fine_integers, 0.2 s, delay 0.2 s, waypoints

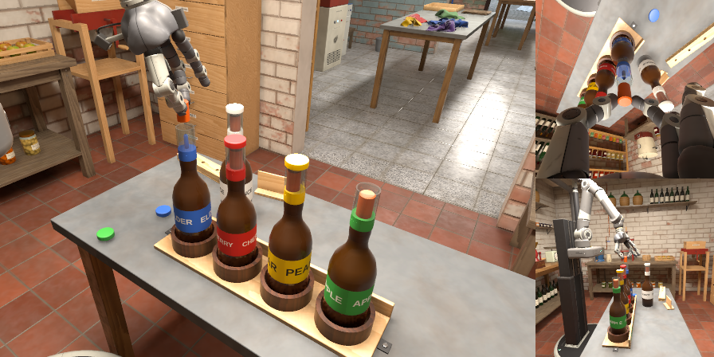R 438 -131 364, 22 -20 -95, 80 60 6, 20, tips 0 -22 175, 30 105 172, 0 20 177, -30 95 176. Camera -15 -685 612, 68 51 -52, 61 -79 3
43813,-13050,36371,12801,25416,-1205,1955,0,-2248,17545,3034,10539,17198,0,2037,17722,-3034,9492,17636

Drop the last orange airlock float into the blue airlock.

43894,-12983,34899,12810,25407,-1252,594,0,-1499,17321,3034,10883,16949,0,872,17334,-3034,9483,17644
